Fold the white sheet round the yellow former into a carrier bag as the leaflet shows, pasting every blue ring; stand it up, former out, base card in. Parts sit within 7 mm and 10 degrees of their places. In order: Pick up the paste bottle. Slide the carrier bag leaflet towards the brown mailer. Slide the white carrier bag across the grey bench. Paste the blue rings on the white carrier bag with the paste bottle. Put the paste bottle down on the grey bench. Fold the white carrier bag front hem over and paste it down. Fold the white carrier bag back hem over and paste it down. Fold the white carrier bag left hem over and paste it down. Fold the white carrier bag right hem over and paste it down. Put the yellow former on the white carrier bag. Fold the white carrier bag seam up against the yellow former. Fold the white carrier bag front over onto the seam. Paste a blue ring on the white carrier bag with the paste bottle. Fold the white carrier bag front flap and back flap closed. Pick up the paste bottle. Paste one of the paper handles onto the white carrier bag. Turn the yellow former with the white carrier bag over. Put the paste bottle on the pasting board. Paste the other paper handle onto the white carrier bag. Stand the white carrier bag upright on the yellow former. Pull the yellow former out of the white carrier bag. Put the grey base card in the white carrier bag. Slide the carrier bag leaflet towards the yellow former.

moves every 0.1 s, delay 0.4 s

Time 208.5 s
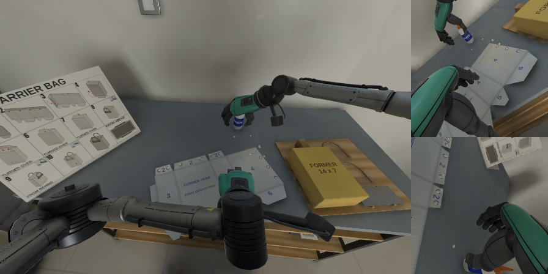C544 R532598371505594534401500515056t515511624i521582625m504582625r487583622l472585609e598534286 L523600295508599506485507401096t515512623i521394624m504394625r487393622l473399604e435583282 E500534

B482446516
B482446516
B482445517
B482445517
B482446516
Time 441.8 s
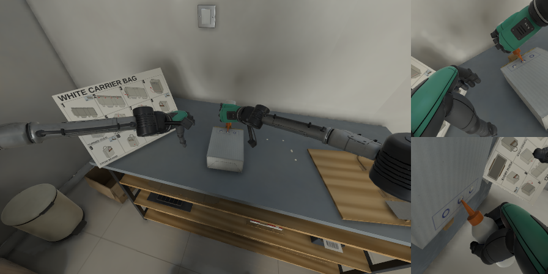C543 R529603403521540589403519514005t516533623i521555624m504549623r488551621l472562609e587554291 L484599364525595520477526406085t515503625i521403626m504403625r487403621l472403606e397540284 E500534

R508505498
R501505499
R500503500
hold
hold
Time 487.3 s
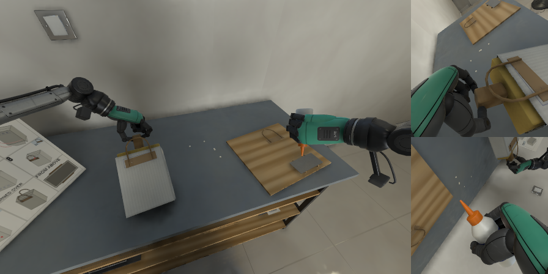C542 R571577346510542590402520502004t515533623i520554624m504549623r488550622l472561609e628538230 L442593350503600492407500463014t518474607i518436608m506455563r490457556l478458551e385538271 E500534

L516483458501501501500
L516486459501500501500
L516491460501500500500
L516496461501501500500
L515500463501501501500
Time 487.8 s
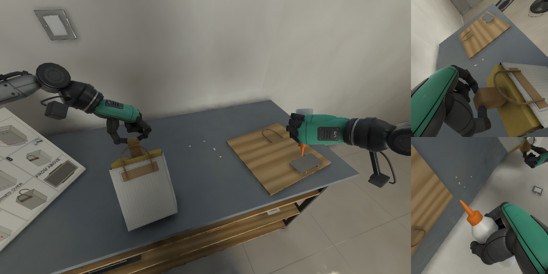C543 R571577346510542590402520502004t515533623i520554624m504549623r488550622l472561609e628538230 L450580330501600496407500464014t517474607i519436608m506455563r490457556l478458551e377533258 E500534

L514504467
L512507471500500501500
L510509476
Ri500494499l500497499 L507509486500501500500
L503507495
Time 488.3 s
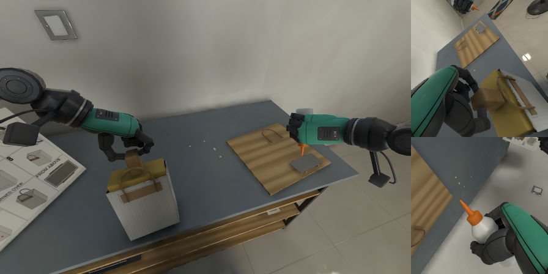C542 R571577346510542590402520502004t515533623i520554624m504549623r488550622l472561609e628538231 L457575312500600500407500463014t517474607i519435608m506455563r490457556l478458551e373534247 E500534

hold
Ri500491497
hold
hold
hold
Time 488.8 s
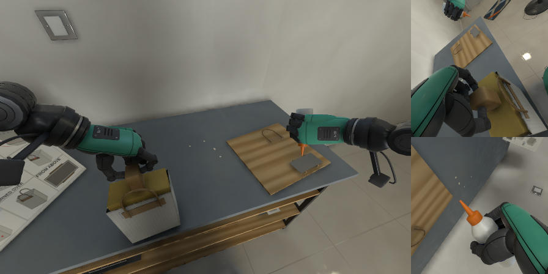C542 R571577346510542590402521502005t515533623i521556625m504549623r488550622l472561609e628538230 L460577303500600501407500464014t518474607i519436608m506455563r490457556l478458551e372534244 E500534

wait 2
L500503502
L500498502
L501492504500498500500
L503492513500491500500
L506494521500484500500
L506497521500479500500e503492514
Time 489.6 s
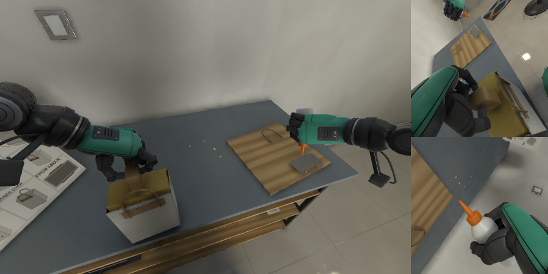C542 R571577346510542590402521502004t515533623i521555624m504549623r488550622l472561609e628538230 L460576303500600500407500464013t517473607i519436608m506455562r490457556l478458551e372534244 E500534

L505498517501476500500e504493510
L504498513501475500500
L504499511501475500500
L504499511501475500500
L504499511500475500500
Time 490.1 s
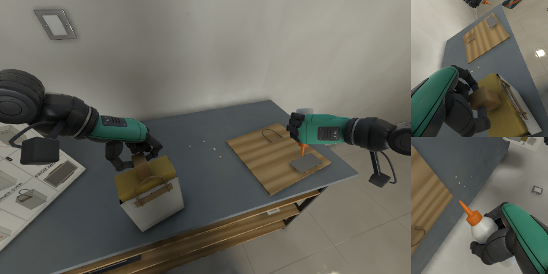C542 R571577346511542590402520502004t515533623i521555624m504549623r488550622l472561609e628538230 L463575312500600500421500438013t517473607i519436609m506455562r490457556l478458551e374532249 E500534

L503499509500475500500
L503498507500475500500
L504498505500475500500e512490522
L504499505501475500500
L504499505501474501500
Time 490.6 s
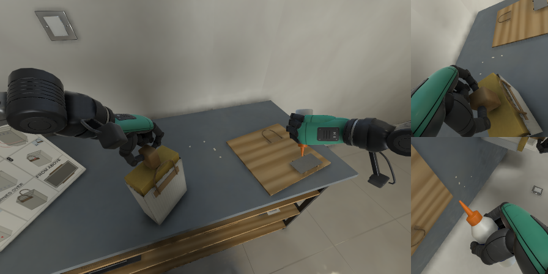C542 R571577346511542590402521502004t515533623i521555624m504549623r488550622l472561609e628538230 L465575318500600500457500410014t517473607i519436609m506455562r490457556l478458551e377531257 E500534

L504499504500474501500
L504498503500475500500
L503498502500475500500
L503499499500475500500e520490522
L503499497500475500500t500492496i502515491
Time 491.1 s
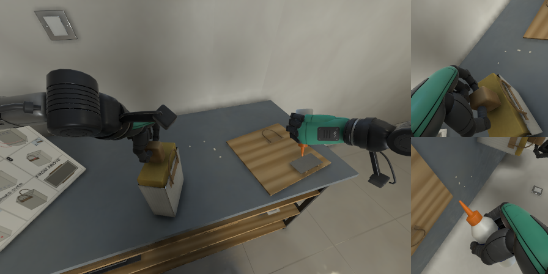C542 R571577346511542590402521502004t515533623i521555624m504549623r488550622l472561609e628538230 L467575320499600501506501400014t517473607i519436609m506455562r490457556l478458551e384527270 E500534

L502499495500475500500
L502498495500475500500e521491517
L502499495500475500500e523481514
Re500497501 L502498495500475501500e524475511
L502499494500475501500e524475509
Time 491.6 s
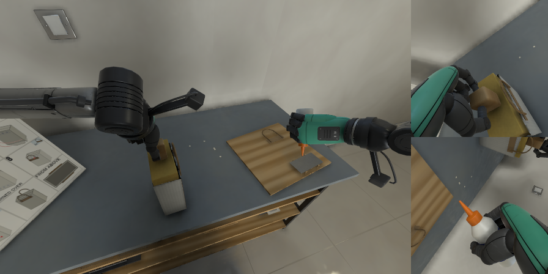C543 R571577346511542590402521502004t515533623i521555624m504549623r488550622l472561609e628538230 L468574320500600501546501411014t517474608i519436609m506455562r490457556l478458551e395523281 E500534

L502499495500475500500e523476506
L502498496500475500500e522474503
L501497496500475500500e524474501
L501498496500475500500e522477500
L502498496500477500500e520480499
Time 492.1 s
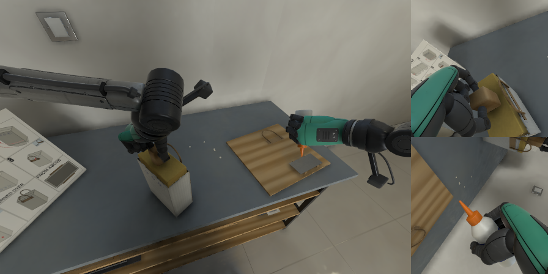C542 R571577346511542590402521502004t515533623i521555624m504549623r488550622l472561609e628538230 L469575317499600501581501441014t517474608i518436609m506455562r490457556l478458551e407512286 E500534

L501498498500486500500e513488499
L500500499
L500506500e504495499
L500511500e507491498
L500508500e504493498
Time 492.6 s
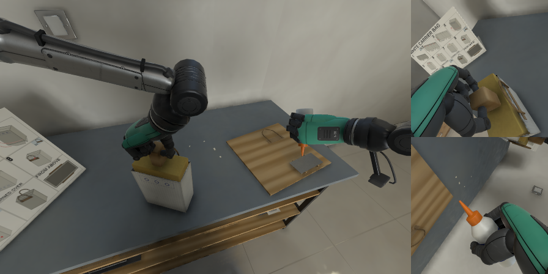C542 R571577346511542590402520502004t515533623i521555624m504549623r488550622l472561609e628538230 L469574316499600501597501478014t517474608i518436609m506455562r490457556l478458551e418501286 E500534

hold
hold
L500503499
L501503500
L502502507501500499500
